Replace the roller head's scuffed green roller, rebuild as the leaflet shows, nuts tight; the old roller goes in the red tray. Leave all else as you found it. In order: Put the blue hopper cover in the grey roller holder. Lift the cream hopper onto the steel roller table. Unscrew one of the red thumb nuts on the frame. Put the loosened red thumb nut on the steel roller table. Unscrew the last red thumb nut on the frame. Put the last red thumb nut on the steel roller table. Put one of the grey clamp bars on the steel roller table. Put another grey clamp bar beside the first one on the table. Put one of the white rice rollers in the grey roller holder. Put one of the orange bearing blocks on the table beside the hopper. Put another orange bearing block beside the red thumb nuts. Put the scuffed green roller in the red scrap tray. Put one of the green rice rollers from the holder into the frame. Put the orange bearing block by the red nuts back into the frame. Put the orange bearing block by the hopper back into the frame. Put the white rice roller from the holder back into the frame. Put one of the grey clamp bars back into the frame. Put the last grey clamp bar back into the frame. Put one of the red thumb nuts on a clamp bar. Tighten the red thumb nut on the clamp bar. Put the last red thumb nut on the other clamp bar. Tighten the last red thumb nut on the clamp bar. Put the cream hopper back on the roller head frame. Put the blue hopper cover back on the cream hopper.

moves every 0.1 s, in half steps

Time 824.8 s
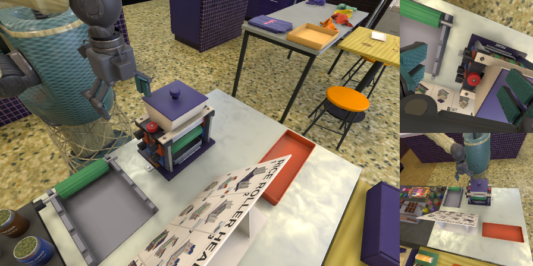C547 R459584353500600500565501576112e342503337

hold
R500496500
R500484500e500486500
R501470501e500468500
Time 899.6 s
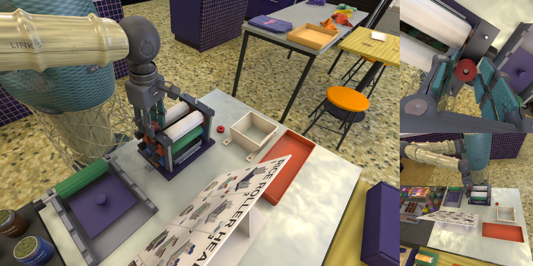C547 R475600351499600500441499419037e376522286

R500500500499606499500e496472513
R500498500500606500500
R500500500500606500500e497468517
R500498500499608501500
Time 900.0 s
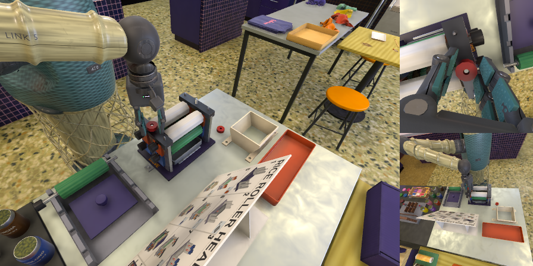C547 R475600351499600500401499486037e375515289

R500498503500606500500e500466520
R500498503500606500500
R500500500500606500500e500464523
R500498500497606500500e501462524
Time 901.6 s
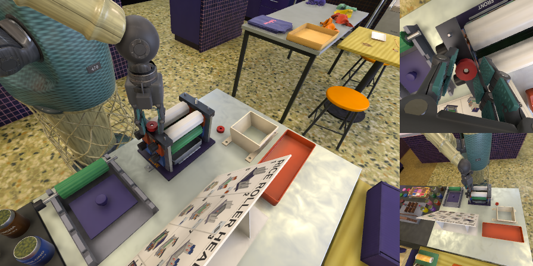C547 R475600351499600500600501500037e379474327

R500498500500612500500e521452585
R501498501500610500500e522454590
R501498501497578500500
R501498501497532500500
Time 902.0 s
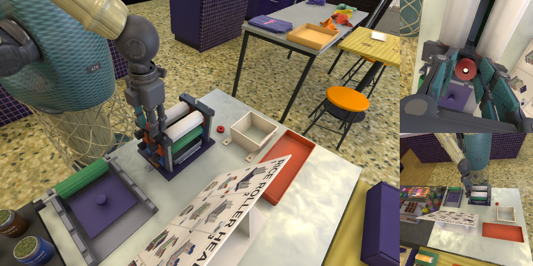C547 R475600351499600500574500432037e383464345

R500500500500506500500
R497502497500500500463
R499500499
R500498503500498500500
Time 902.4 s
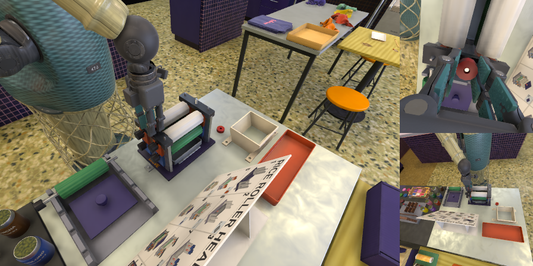C547 R474600351499600500571500430028e383464346

R503498500
hold
hold
R503494500500484500500e489510477
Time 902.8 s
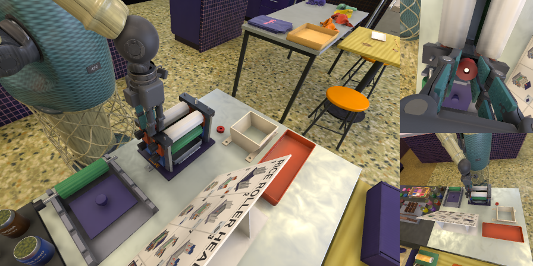C547 R474600351499600499572500430027e383464346

R503490500500462500500
R503488500501432499500
R501490501503408500500e476540417
R501490501501396501500e475550405
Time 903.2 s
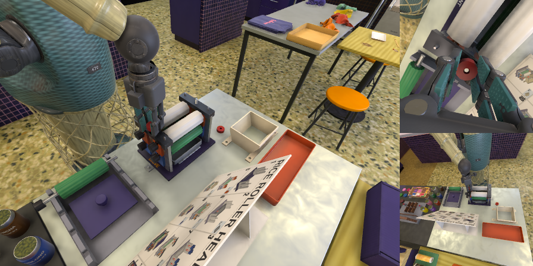C547 R474600351499600499595501469027e380469335

R501490501503394500500e476556409
R501490501503394500500e479558418
R501490501501394501500e483558425
R501490501501394501500e486558428
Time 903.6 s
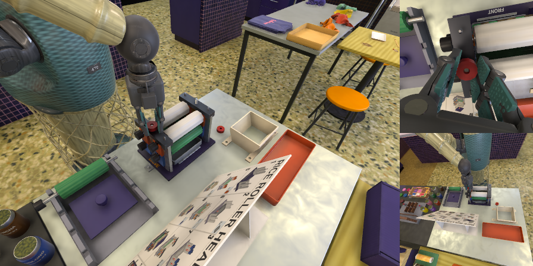C547 R475600351499600499589501546027e376481317

R501490501501394501500e489556436
R501490501501396501500e491554445
R501490501501396501500e493552449
R500490500501396501500e494550453
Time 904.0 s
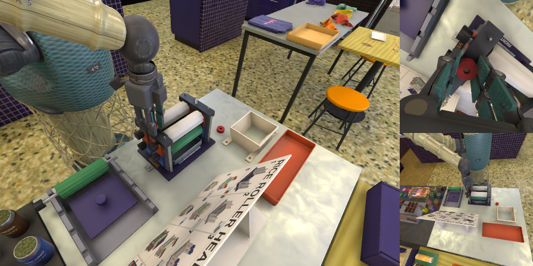C547 R475600351500600499540501592027e375493305

R500490500501396501500e495548460
R500490500501394501500e495548463
R500490500501402501500e496542467
R500490500500438500500
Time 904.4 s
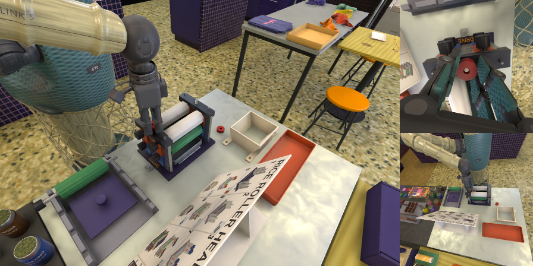C547 R475600351499600499456500590027e375503297

hold
hold
hold
R500492500501460501500
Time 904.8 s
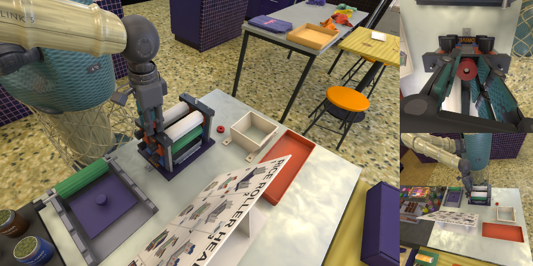C547 R475600351500600499448500585027e375504296

R500492500501418501500e499532479
R500492500501402501500e498538474
R500492500501402501500e499538476
R500492500501402501500e499534479
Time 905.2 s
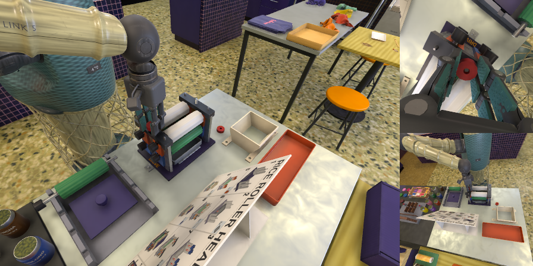C547 R475600351500600499406500535027e375511292

R500492500501402501500e500534480
R500492500501402501500e502532482
R500492500501402501500e502530484
R500492500500402500500e502528487
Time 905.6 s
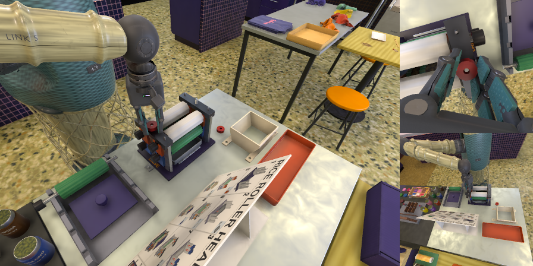C547 R475599351500600500407500463027e375518288

R500492500500400500500e503528489
R500492500500400500500e503526489
R501492499500402500500e503524489
R501492499500402500500e504524490
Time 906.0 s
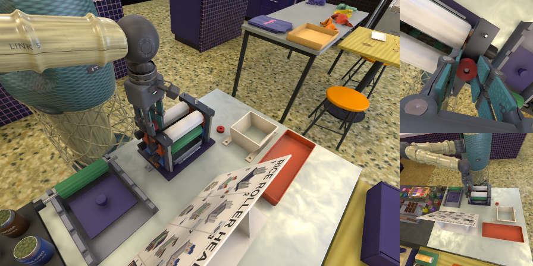C547 R475599351499600500456500410027e375524285

R500494500500402500500e506526492
R501500501500402500500
R501502501500408500500
R500500500500442500500
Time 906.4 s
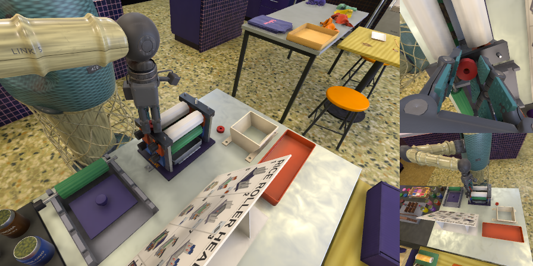C547 R475598351499600500526500403027e376529283

R500500500500478500500e501512496
hold
hold
R501490501
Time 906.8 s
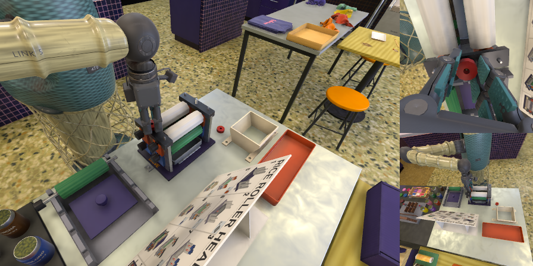C547 R475599351499600500535500406027e376530283

R500478503
R499472501
R500476500500508500500
R501486501500544500500
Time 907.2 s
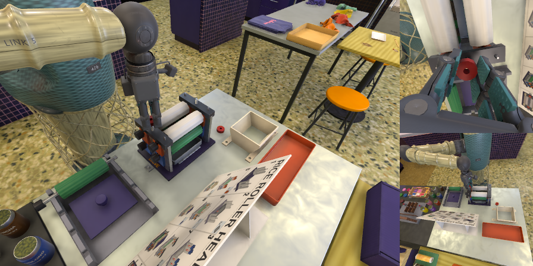C547 R474594351499600500533500406027e375528283

R501494501500582500500e497478508
R500498503499600501500
R499500501499604501500e497474511
R500498500499602499500
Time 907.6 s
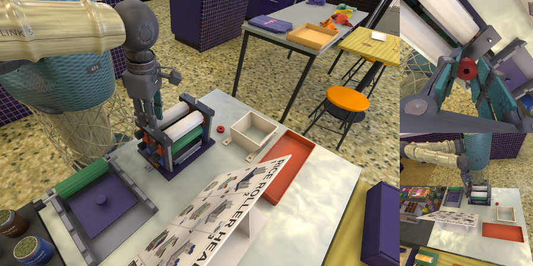C547 R475593351499600500467499406027e375522286

R500500500499604499500e496472513
R500498503500604500500
R501498501500602500500e495468515
R500498500500602500500
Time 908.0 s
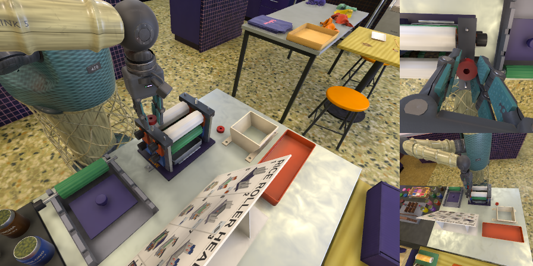C547 R475593351499600500410499456027e374516289

R499498501499604501500e497466517
R500498503497604500500
R504500504499598499500e501466521
R514496523501572499500
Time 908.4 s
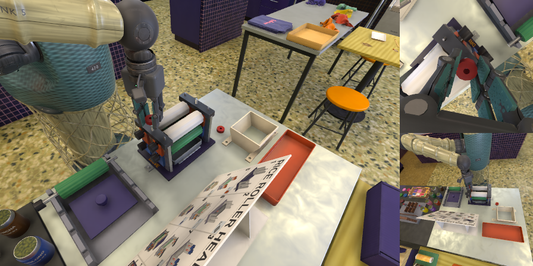C547 R475593351500600499405500530027e373508293

R526494544503544497500
R540496564501534499500e556468538
R547498577500536500500e570466547
R548498582500538500500e574464554
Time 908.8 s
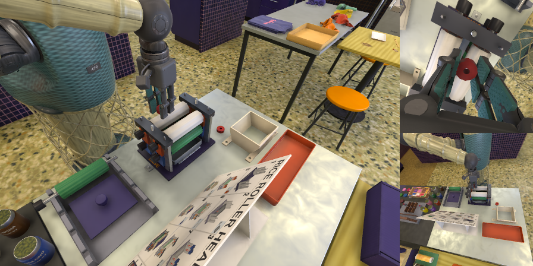C547 R482593364500600500418500558027e385501301

R546498580501538499500e571466559
R548500579501536499500e568468562
R548500579500536500500e568470565
R548500582500538500500e568470568
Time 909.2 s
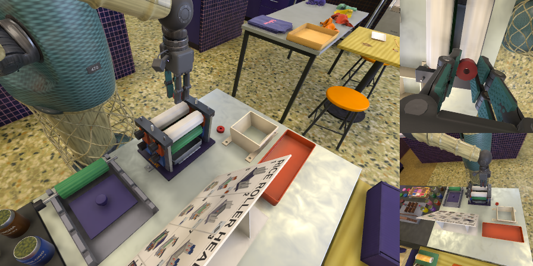C547 R491593379500600500435500576027e400494315

R546500580501538499500e562472571
R546500580501538499500e561476572
R545506576500538500500e559482573
R542526567500536500500e558490569
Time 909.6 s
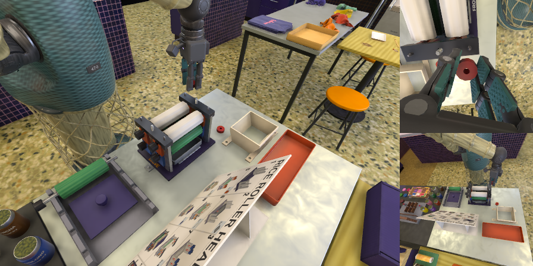C547 R501593396500600500459500591027e414488331

R534548556501536499500e555498561
R523568539501538499500e550504552
R516582526501538499500e547510543
R511590517499538499500e546516542
